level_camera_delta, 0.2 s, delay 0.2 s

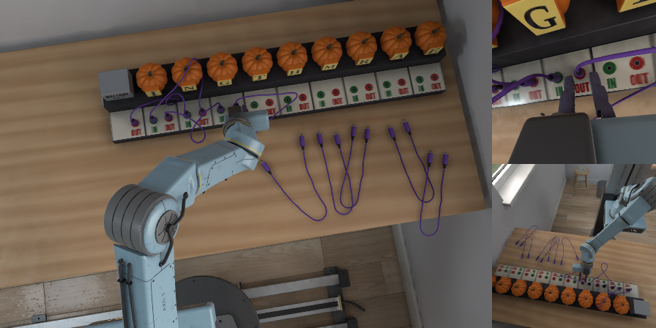R -28 1142 314, -11 74 66, 99 1 15, 22. Base. Camera 1200, 0 99 15, 100 0 0

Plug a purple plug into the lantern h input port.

R505461473485512520500 B500500500
